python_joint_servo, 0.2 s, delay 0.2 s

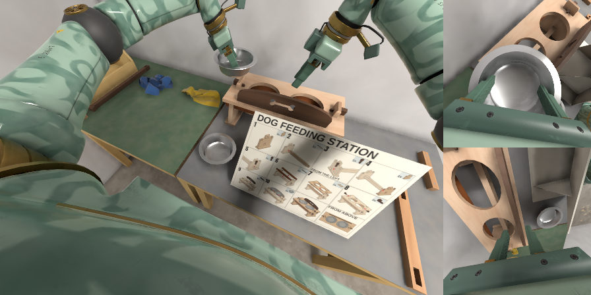R joints 95 2 -65 48 -137 119 95, 595 -1 308, 0 26 -96, -100 0 0, 34. L joints 98 37 -87 61 -96 83 -62, 653 227 281, 25 -43 -87, -86 -50 1, 89. Torso joints 350. Base. Camera 125 30 572, 48 23 -84, 43 -90 0
right.servo_j([1.653, 0.034, -1.138, 0.842, -2.396, 2.074, 1.657])
right.gripper.move(0.034)
left.servo_j([1.719, 0.643, -1.527, 1.057, -1.677, 1.455, -1.089])
left.gripper.move(0.089)
torso.move(0.350)
base.move(0.000, 0.000, 0.000)

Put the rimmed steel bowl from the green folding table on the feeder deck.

left.servo_j([1.678, 0.406, -1.521, 0.874, -1.695, 1.380, -1.022])
left.gripper.move(0.093)
